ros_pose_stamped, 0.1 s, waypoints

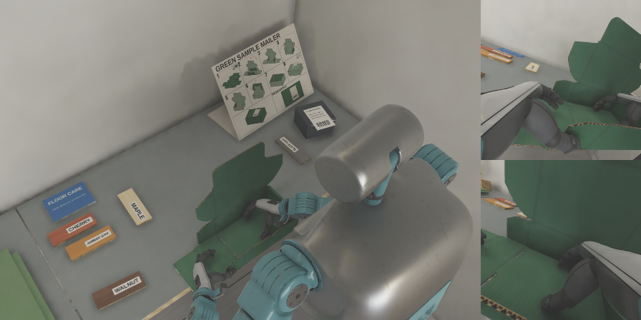R 395 -2 840, 7 41 -91, 100 -5 6, 72, tips 15 3 125, 21 90 126, 4 89 125. L 345 170 862, 15 -89 -43, -99 -17 0, 72, tips 15 -3 124, 21 -91 125, 4 -90 126. Base. Camera -261 593 2181, 51 -41 -75, -62 -79 1
right_pose: {position: {x: 0.3950, y: -0.0020, z: 0.8400}, orientation: {x: -0.702, y: -0.679, z: -0.173, w: 0.126}}
right_gripper: {position: 0.0715}
right_thumb: {thumb_x: 0.0154, thumb_y: 0.0032, thumb_z: 0.1246}
right_index: {index_x: 0.0214, index_y: 0.0902, index_z: 0.1256}
right_middle: {middle_x: 0.0042, middle_y: 0.0892, middle_z: 0.1253}
left_pose: {position: {x: 0.3451, y: 0.1703, z: 0.8621}, orientation: {x: 0.645, y: -0.546, z: 0.410, w: 0.345}}
left_gripper: {position: 0.0721}
left_thumb: {thumb_x: 0.0152, thumb_y: -0.0033, thumb_z: 0.1242}
left_index: {index_x: 0.0214, index_y: -0.0905, index_z: 0.1251}
left_middle: {middle_x: 0.0042, middle_y: -0.0904, middle_z: 0.1258}
base: {forward: 0.0000, left: 0.0000, turn_left: 0.000}

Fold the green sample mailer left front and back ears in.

right_pose: {position: {x: 0.3938, y: -0.0026, z: 0.8271}, orientation: {x: -0.705, y: -0.678, z: -0.170, w: 0.123}}
right_gripper: {position: 0.0724}
right_thumb: {thumb_x: 0.0135, thumb_y: 0.0040, thumb_z: 0.1247}
right_index: {index_x: 0.0214, index_y: 0.0895, index_z: 0.1255}
right_middle: {middle_x: 0.0026, middle_y: 0.0948, middle_z: 0.1262}
left_pose: {position: {x: 0.3918, y: 0.1516, z: 0.8620}, orientation: {x: 0.647, y: -0.548, z: 0.405, w: 0.342}}
left_gripper: {position: 0.0726}
left_thumb: {thumb_x: 0.0152, thumb_y: -0.0029, thumb_z: 0.1243}
left_index: {index_x: 0.0226, index_y: -0.0888, index_z: 0.1254}
left_middle: {middle_x: 0.0042, middle_y: -0.0905, middle_z: 0.1250}
base: {forward: 0.0001, left: 0.0000, turn_left: 0.000}
